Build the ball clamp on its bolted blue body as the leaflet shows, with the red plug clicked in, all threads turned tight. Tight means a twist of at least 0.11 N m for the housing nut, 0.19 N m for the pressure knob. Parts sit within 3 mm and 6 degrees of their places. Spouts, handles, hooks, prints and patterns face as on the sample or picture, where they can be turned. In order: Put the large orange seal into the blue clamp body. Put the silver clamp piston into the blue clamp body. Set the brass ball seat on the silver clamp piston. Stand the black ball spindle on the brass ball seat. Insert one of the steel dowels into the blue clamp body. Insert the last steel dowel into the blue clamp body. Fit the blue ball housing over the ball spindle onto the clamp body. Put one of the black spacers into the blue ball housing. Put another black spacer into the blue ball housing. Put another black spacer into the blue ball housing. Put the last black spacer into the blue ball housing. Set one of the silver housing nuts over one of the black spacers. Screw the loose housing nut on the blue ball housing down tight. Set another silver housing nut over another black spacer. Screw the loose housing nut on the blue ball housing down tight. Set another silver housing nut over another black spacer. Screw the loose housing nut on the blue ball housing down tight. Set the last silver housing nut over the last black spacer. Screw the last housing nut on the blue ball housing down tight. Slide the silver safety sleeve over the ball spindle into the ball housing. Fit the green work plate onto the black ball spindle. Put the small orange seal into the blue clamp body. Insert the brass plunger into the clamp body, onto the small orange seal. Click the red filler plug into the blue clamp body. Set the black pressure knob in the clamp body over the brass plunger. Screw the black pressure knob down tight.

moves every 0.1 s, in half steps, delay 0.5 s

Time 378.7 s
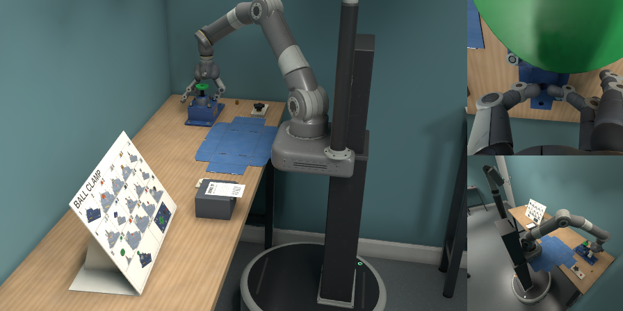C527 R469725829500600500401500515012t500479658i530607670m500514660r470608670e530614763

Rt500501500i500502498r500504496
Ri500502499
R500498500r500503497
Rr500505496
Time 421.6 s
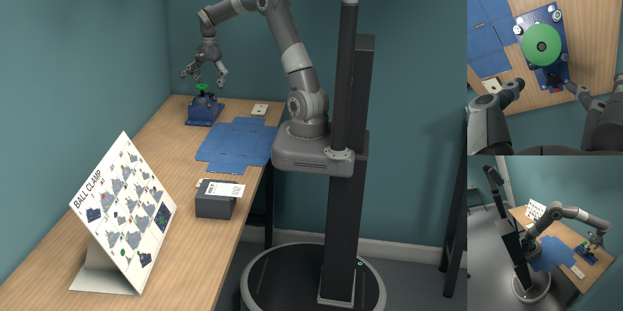C527 R473700821500600500415499553080t500448676i530624657m500551678r470625657e534602750

R544458466t500482499
R536466472t500492500
R525476482t500497499
R513486490t500499500
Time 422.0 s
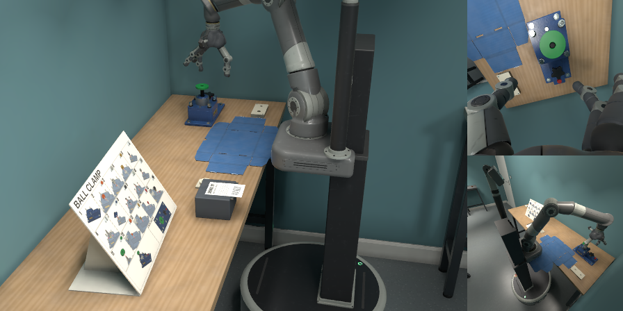C527 R478685817500600500415499553119t500429677i530624657m500571679r470625657e539597743

hold
R502500499
hold
hold
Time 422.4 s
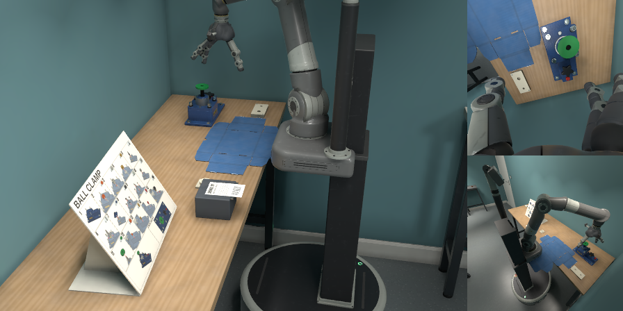C527 R487677810499600501415499553152t500408676i530624657m500591678r470625657e546591733

hold
hold
hold
hold
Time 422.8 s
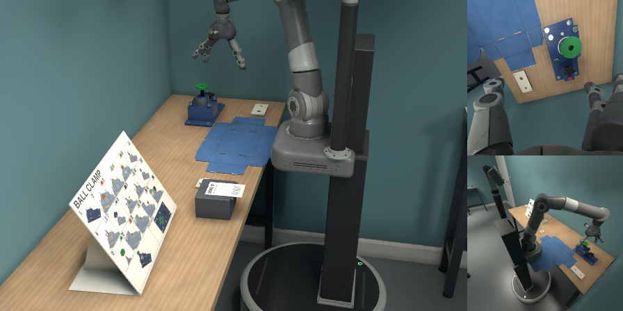C527 R488676810500600500415500553152t500407676i530624657m500591677r470625657e547590732

hold
hold
hold
hold
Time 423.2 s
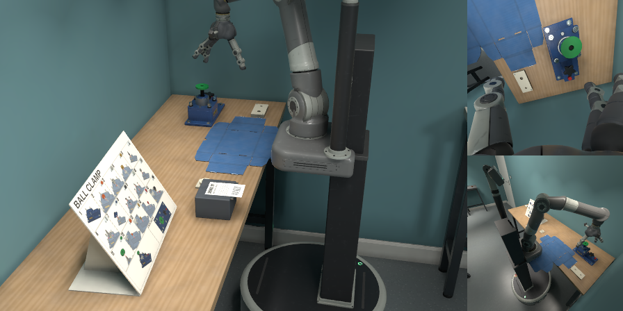C527 R488676810500600500415500553152t500407676i530624657m500591677r470625657e547590732

hold
hold
hold
hold
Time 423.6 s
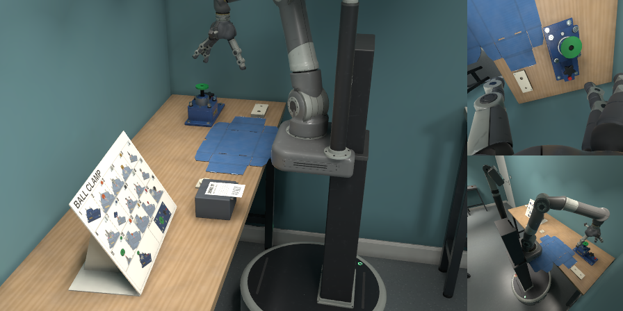C527 R488676810500600500415500553152t500407676i530624657m500591677r470625657e547590732

done
